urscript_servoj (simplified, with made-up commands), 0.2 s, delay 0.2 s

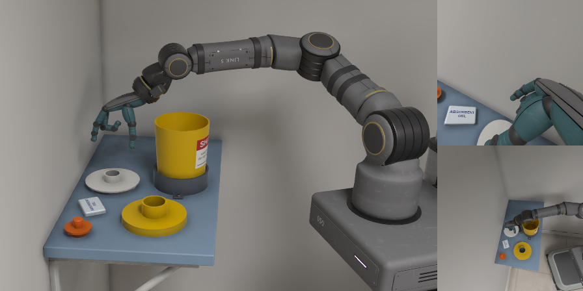R joints 84 67 82 83 107 -42 -147, 560 -293 133, 20 21 -96, 87 -49 8, 50, tips 13 -3 104, 13 82 105, 5 37 63. Torso joints 489. Base. Camera 776 941 652, -32 -86 -39, -94 33 4
servoj([1.4719, 1.1673, 1.4370, 1.4433, 1.8678, -0.7384, -2.5587])
rq_move(97)
set_thumb([0.013, -0.003, 0.104])
set_index([0.013, 0.082, 0.105])
set_middle([0.005, 0.037, 0.063])
set_torso([0.489])
set_base([0.000, 0.000, 0.0000])

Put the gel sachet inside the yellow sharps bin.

servoj([1.1967, 1.1906, 1.2764, 1.3498, 1.6944, -0.7450, -2.6696])
rq_move(98)
set_middle([0.005, 0.037, 0.062])
